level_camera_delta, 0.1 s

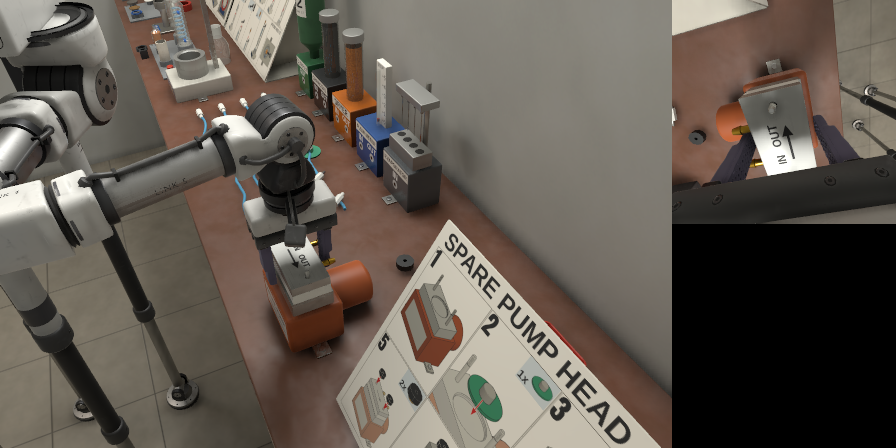R -83 547 540, 0 100 0, -92 0 -39, 70. Base. Camera 662, -4 66 75, 100 5 0

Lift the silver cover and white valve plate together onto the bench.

R500500500500500500471 B500500500
